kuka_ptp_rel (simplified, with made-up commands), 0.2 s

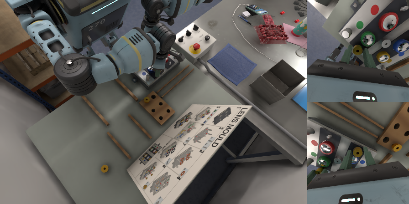R joints 124 11 -92 96 -85 88 -135, 455 18 83, 0 1 -100, 64 -77 -1, 34. L joints 116 33 -83 138 93 -96 139, 313 108 83, 1 1 -100, 56 -83 0, 34. Torso joints 387. Base. Camera 719 -326 712, -24 32 -92, 70 71 6

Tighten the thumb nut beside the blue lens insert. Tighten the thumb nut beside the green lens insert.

R: PTP_REL {A1 0.10, A2 -0.02, A3 -0.11, A4 0.01, A5 -0.04, A6 -0.04, A7 5.55}
R: GRIP(17.3)
L: PTP_REL {A1 -0.22, A2 -0.04, A3 0.22, A4 -0.02, A5 -0.08, A6 -0.21, A7 -5.37}
L: GRIP(17.1)
